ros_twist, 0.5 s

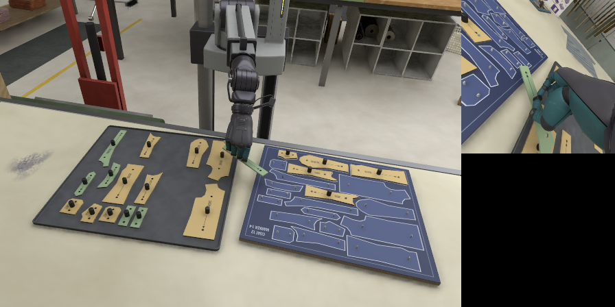R 685 111 57, -1 -1 -100, 100 6 -1, 0, tips 18 35 104, 19 59 104, 7 32 73, -8 29 67, -17 30 59. Base. Camera 1451 154 685, -78 -8 -62, -14 99 4

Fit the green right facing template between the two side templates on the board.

twist: {linear: {x: 0.029, y: 0.233, z: -0.001}, angular: {x: -0.01, y: 0.00, z: 0.72}}
gripper: {position: 0.000}
thumb: {thumb_x: 0.000, thumb_y: 0.000, thumb_z: 0.000}
index: {index_x: 0.000, index_y: 0.000, index_z: 0.000}
middle: {middle_x: 0.000, middle_y: 0.000, middle_z: 0.000}
ring: {ring_x: 0.000, ring_y: 0.000, ring_z: 0.000}
little: {little_x: 0.000, little_y: 0.000, little_z: 0.000}
cmd_vel: {linear: {x: 0.000, y: 0.000}, angular: {z: 0.000}}
